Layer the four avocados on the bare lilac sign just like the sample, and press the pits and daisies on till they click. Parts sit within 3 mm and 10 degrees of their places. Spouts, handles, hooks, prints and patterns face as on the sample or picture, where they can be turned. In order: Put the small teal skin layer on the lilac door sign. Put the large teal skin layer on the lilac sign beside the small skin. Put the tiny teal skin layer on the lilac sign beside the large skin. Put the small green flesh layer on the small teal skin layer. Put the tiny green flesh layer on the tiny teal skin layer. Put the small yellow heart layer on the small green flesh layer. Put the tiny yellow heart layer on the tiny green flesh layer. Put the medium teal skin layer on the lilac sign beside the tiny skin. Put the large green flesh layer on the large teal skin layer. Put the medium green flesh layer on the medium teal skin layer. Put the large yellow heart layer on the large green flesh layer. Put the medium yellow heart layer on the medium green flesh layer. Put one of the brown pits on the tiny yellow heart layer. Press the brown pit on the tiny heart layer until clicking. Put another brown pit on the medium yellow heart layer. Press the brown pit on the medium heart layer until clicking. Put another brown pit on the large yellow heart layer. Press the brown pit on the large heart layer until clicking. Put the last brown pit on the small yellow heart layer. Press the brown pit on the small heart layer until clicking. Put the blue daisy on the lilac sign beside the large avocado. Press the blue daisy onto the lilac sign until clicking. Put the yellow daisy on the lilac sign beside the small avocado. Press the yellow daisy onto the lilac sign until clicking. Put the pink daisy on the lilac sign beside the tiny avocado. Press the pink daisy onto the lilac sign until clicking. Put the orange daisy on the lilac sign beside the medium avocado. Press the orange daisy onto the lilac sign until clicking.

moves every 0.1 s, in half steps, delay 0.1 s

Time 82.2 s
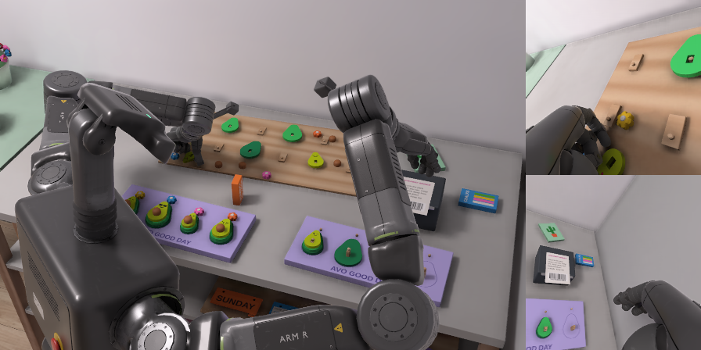C539 R545679462500600500583500556096t515488623i521606624m504606625r487607622l472604602e533672381 L441760585499600500554500416024t517480606i517426608m506457574r490460566l478461559e378695561

L499498498t500496500i500505500
hold
Li500505500
Lt500497500i500505500
Li500505500
Lt501497500i501505500
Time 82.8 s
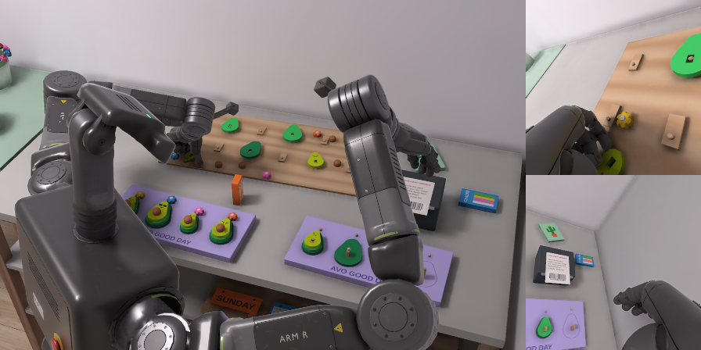C539 R545679462500600500583500556096t515488623i521606624m504606625r487607622l472604602e533672381 L441760585500600500554500416017t517476606i517432608m506457574r490460566l478461559e378695561

Lt500501500i500501499
Lt500498499i501503498m500500498r500500498l501499499
Lt500495498i501505497m500500497r500500497l501499497
Lm500500497
Lt500494498i501507498m500500497r500500497l501500497
